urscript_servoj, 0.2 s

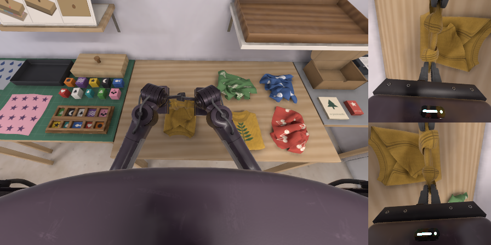R joints 5 7 -28 110 2 -84 -63, 510 -58 923, 47 10 -88, 88 -1 47, 7. L joints 3 4 -22 110 2 -84 -71, 518 79 923, 46 -11 -88, -88 1 -47, 7. Torso joints 791. Base. Head 0 62. Camera 120 0 1483, 47 0 -88, 0 -100 0
servoj([0.0870, 0.1206, -0.4954, 1.9260, 0.0300, -1.4652, -1.0939]) # right
rq_move(240) # right
servoj([0.0499, 0.0619, -0.3873, 1.9283, 0.0377, -1.4578, -1.2391]) # left
rq_move(239) # left
set_torso([0.791])
set_base([0.000, 0.000, 0.0000])
set_head([0.0024, 1.0822])

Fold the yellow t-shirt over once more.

servoj([0.0766, 0.1467, -0.5204, 1.9392, 0.0419, -1.4467, -1.0753]) # right
rq_move(238) # right
servoj([0.0275, 0.0804, -0.3955, 1.9460, 0.0421, -1.4371, -1.2321]) # left
rq_move(240) # left
